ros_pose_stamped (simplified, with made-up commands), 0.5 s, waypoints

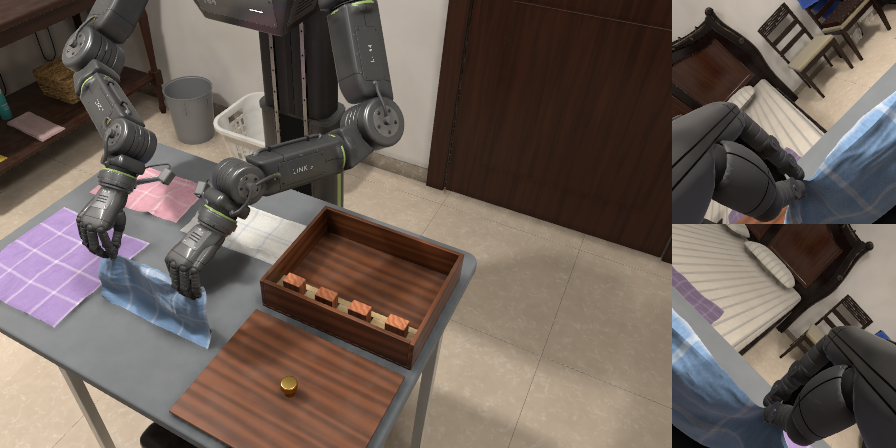R 611 50 120, 24 4 -97, 96 15 24, 0, tips 13 30 103, 18 37 104, 4 35 104, -11 38 102, -23 40 91. L 611 216 120, 24 -4 -97, -96 15 -25, 0, tips 14 -30 103, 18 -40 105, 4 -36 104, -11 -38 102, -23 -40 92. Base. Camera 1071 759 848, -66 -36 -66, -48 88 0
right_pose: {position: {x: 0.6112, y: 0.0505, z: 0.1197}, orientation: {x: 0.646, y: 0.753, z: 0.094, w: 0.079}}
right_gripper: {position: 0.0000}
right_thumb: {thumb_x: 0.0125, thumb_y: 0.0302, thumb_z: 0.1031}
right_index: {index_x: 0.0175, index_y: 0.0372, index_z: 0.1037}
right_middle: {middle_x: 0.0036, middle_y: 0.0355, middle_z: 0.1041}
right_ring: {ring_x: -0.0106, ring_y: 0.0385, ring_z: 0.1025}
right_little: {little_x: -0.0233, little_y: 0.0397, little_z: 0.0913}
left_pose: {position: {x: 0.6111, y: 0.2159, z: 0.1196}, orientation: {x: -0.644, y: 0.755, z: -0.096, w: 0.080}}
left_gripper: {position: 0.0000}
left_thumb: {thumb_x: 0.0136, thumb_y: -0.0296, thumb_z: 0.1033}
left_index: {index_x: 0.0181, index_y: -0.0403, index_z: 0.1049}
left_middle: {middle_x: 0.0037, middle_y: -0.0362, middle_z: 0.1043}
left_ring: {ring_x: -0.0106, ring_y: -0.0384, ring_z: 0.1025}
left_little: {little_x: -0.0232, little_y: -0.0398, little_z: 0.0917}
base: {forward: 0.0000, left: 0.0000, turn_left: 0.000}

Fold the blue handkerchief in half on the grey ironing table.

right_pose: {position: {x: 0.5707, y: 0.0495, z: 0.0814}, orientation: {x: 0.641, y: 0.748, z: 0.131, w: 0.113}}
right_gripper: {position: 0.0004}
right_thumb: {thumb_x: 0.0177, thumb_y: 0.0614, thumb_z: 0.0854}
right_index: {index_x: 0.0146, index_y: 0.0195, index_z: 0.0928}
right_middle: {middle_x: 0.0047, middle_y: 0.0276, middle_z: 0.0991}
right_ring: {ring_x: -0.0106, ring_y: 0.0393, ring_z: 0.1024}
right_little: {little_x: -0.0234, little_y: 0.0401, little_z: 0.0913}
left_pose: {position: {x: 0.5703, y: 0.2160, z: 0.0815}, orientation: {x: -0.638, y: 0.750, z: -0.131, w: 0.113}}
left_thumb: {thumb_x: 0.0179, thumb_y: -0.0623, thumb_z: 0.0851}
left_index: {index_x: 0.0145, index_y: -0.0196, index_z: 0.0932}
left_middle: {middle_x: 0.0046, middle_y: -0.0282, middle_z: 0.0991}
left_ring: {ring_x: -0.0106, ring_y: -0.0392, ring_z: 0.1025}
left_little: {little_x: -0.0233, little_y: -0.0406, little_z: 0.0917}
